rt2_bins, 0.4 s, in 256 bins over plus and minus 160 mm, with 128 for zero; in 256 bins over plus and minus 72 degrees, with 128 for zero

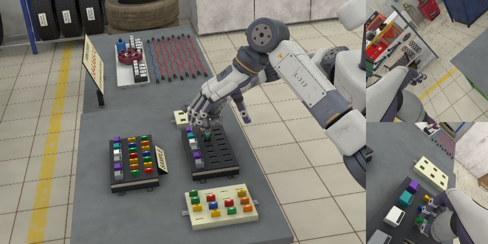R 511 -385 929, 1 -3 -100, 11 -99 3, 4, tips 15 37 124, 24 55 125, 6 56 125, -10 42 56, -22 42 51. L 501 303 1366, 0 0 -100, -100 0 0, 96, tips 15 12 123, 21 -106 124, 4 -106 125, -13 -107 122, -28 -104 102. Base. Camera 563 1287 1922, 2 -87 -49, -100 2 -8

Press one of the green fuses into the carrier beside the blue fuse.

0 129 128 126 128 128 128 255 128 128 128 128 128 128 128 128 128 128 128 128 128 128 128 128 128 128 128 128 128 0 128 128 128 128 128 128 128 128 128 128 128 128 128 128 128 128 128 128
